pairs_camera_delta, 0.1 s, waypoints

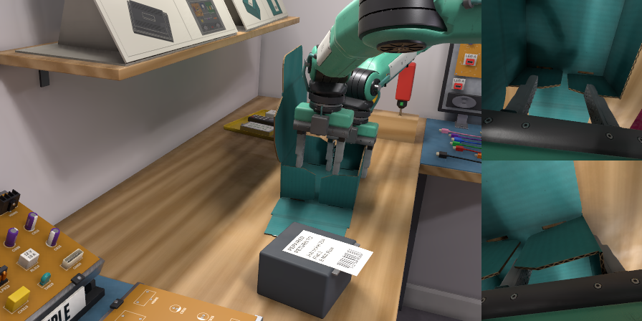R 256 21 1241, -8 94 32, 93 19 -32, 75. L 160 8 1060, -6 93 37, 93 19 -31, 66. Base. Camera 468, 5 -93 -36

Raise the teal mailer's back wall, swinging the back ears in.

R: position x=+0 y=-38 z=-14 rotation rx=-0.9 ry=+0.6 rz=-1.0 grip=-1 | L: position x=-3 y=+16 z=+3 rotation rx=-0.4 ry=+0.5 rz=-1.3 grip=+2 | base forward=+0 left=+0 turn_left=+0.0
